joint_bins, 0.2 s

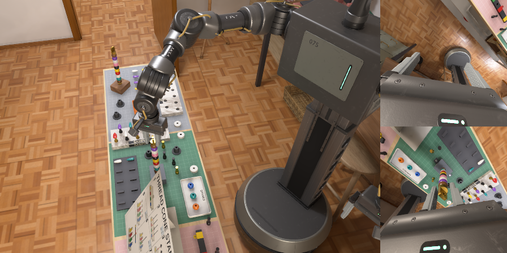R joints 100 19 -119 59 -72 21 -82, 656 -280 234, 0 0 -100, 54 -84 0, 31. L joints -39 135 41 107 -72 30 142, 484 402 403, 0 0 -100, 0 -100 0, 110. Torso joints 837. Camera 1032 405 1160, -42 -52 -74, -78 63 0

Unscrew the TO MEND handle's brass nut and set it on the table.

126 129 133 127 125 125 212 71 128 128 128 128 128 128 128 255 128
